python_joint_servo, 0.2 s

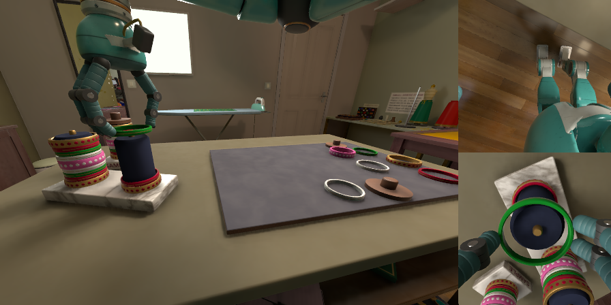R joints 105 45 -66 91 -86 96 130, 507 -60 148, 0 2 -100, -49 87 2, 63, tips 0 -39 145, 12 41 146, -12 40 147. L joints 105 68 -37 124 -57 115 0, 328 179 304, 0 0 -100, 0 -100 0, 126, tips 0 75 145, 12 -74 147, -12 -74 147. Torso joints 435. Base. Head -34 20. Camera 181 -52 192, 78 -53 -34, -56 -83 0
right.servo_j([1.830, 0.785, -1.158, 1.591, -1.506, 1.676, 2.273])
right.gripper.move(0.063)
right.move_thumb(0.000, -0.039, 0.145)
right.move_index(0.012, 0.041, 0.146)
right.move_middle(-0.012, 0.040, 0.147)
left.servo_j([1.838, 1.194, -0.638, 2.168, -0.993, 2.012, 0.007])
left.gripper.move(0.126)
left.move_thumb(0.000, 0.075, 0.145)
left.move_index(0.012, -0.074, 0.147)
left.move_middle(-0.012, -0.074, 0.147)
torso.move(0.435)
base.move(0.000, 0.000, 0.000)
head.move(-0.595, 0.350)

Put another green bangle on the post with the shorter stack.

right.servo_j([1.802, 0.781, -1.171, 1.602, -1.530, 1.649, 2.274])
right.gripper.move(0.059)
right.move_thumb(0.000, -0.037, 0.145)
right.move_index(0.012, 0.040, 0.146)
right.move_middle(-0.012, 0.039, 0.147)
head.move(-0.592, 0.349)
